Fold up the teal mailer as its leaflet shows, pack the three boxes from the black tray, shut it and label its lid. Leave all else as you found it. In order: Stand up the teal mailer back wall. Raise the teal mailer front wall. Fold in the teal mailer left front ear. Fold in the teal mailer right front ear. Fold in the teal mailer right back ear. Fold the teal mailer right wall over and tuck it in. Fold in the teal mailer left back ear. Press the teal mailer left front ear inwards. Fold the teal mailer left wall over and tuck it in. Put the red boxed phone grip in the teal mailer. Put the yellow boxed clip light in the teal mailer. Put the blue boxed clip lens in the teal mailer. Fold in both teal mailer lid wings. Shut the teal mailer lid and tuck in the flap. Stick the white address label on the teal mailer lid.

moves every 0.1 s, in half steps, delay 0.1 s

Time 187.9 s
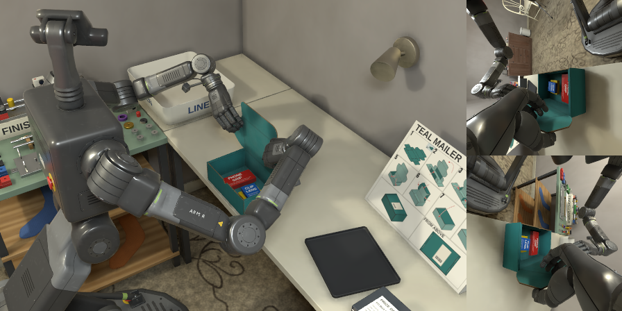C537 R530742561530579553407512535041t515513624i521569625m504570625r488570622l473575609e498727472 L494742617561579506505489599040t515485625i521430625m504431625r487431622l472423610e397724636

R474496504500534500500i500496500m500495500r500501500l500499500 L493498477500468500500i500504500m500505500r500501500l500503500
R475496506500534500500i500496500m500495500l500502500 L495496477500468500500i500504500m500505500l500504500
R475496508500534500500i500496500m500495500 L496496474500466500500i500504500m500505500
R477498511502534500500i500496500m500495500 L500498476500468500500i500504500m500505500l500504500
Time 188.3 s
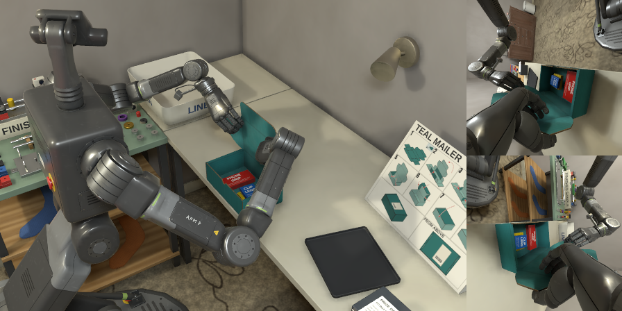C537 R526742561542579545418512556037t514511624i521564625m504563626r488570622l474573609e495731468 L492742614558579519484489598037t514487625i521435625m504437625r487434622l473427610e393727636

R478498513500532500500i500495500m500494500 L502498475500470500500i500504500m500505500l499505500
R480498515500530500500i500495500m500494500 L505498477500472500500i500505500m500505500l499505500
R482498515500528500500i500495500m500494500l499501500 L505496479500472500500i500505500m500505500l499506500
R484500513500526500500i500495500m500494500 L505498481500476500500i500505500m500505500l499506500
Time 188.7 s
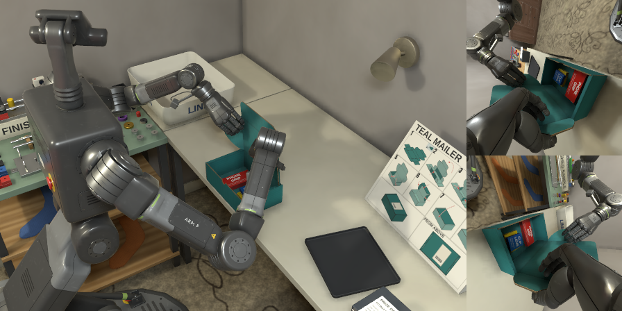C537 R522742563551579535432512572032t514511624i521559625m504557626r488570622l474574609e492734467 L493742610553579530464489593032t514488625i521440625m504443625r487433622l473433610e392729634

R486500512500522500500i500495500 L506498483502478500500i500505500m500505500l499506500
R489498510500518500500i500495500 L504498487502482500500i500505500l499506500
R493498507500514500500t501513499i500496498m500498498r500498499 L503498493500486500500i500505500l499506500
R497498505500510500500t502527496i499491496m500495497r500497499l499500500 L501498496500492500500t501485498i500504498m500502498r500502499l499510500
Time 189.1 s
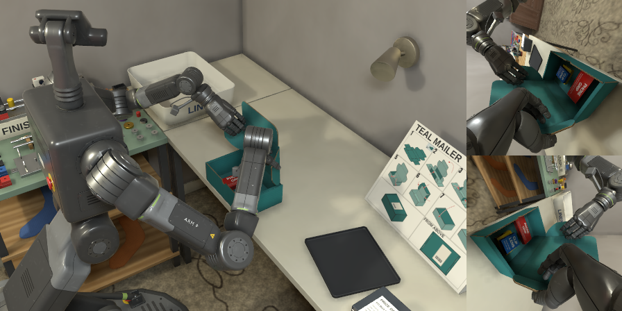C537 R520742565556579527444512582026t514511624i521553626m504551626r488570622l473575609e491736469 L494742608548579539450488586025t514488625i521446626m504449626r487433622l473440610e394731632

Rt504537490i499486492m501492495r500496499l499499500 L500498498500496500500t502472495i499509495m500505497r501504499
R498500500t503532490r500496499 Lt504462489i499514492m501508495r501505499
Rt502525490i498488495m501491497 Lt503469490
Rt502523491i496489496r500498500l499498500 Lt502476491i499512495m501509497r500503499l500502500
